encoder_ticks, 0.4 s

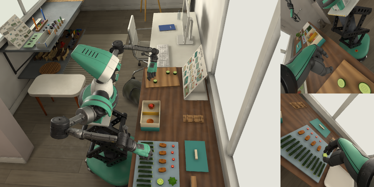R joints 51 131 -48 122 126 -43 -16, 363 -452 1057, 0 0 -100, 98 18 0, 11, tips 15 33 125, 24 60 125, 6 60 125, -10 40 66, -21 39 60. L joints 80 92 -71 110 129 -88 -86, 347 338 978, 0 -2 -100, 24 97 -2, 23, tips 15 -20 125, 15 -73 125, 7 -43 74, -10 -41 66, -22 -39 59. Torso joints 244. Base. Camera 486 -1142 2214, -12 72 -69, 99 9 -7
2634,3536,1507,3435,3480,1558,1868,11,15,33,125,24,60,125,6,60,125,-10,40,66,-21,39,60,2955,3095,1237,3302,3515,1050,1070,23,15,-20,125,15,-73,125,7,-43,74,-10,-41,66,-22,-39,59,244,0,0,2048

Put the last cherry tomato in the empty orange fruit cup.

2633,3536,1507,3435,3479,1558,1869,12,15,33,125,24,60,125,6,60,125,-10,40,66,-21,39,59,2924,3189,1227,3179,3543,1050,1001,23,15,-20,125,15,-73,125,7,-43,74,-10,-41,65,-22,-39,59,244,0,0,2048
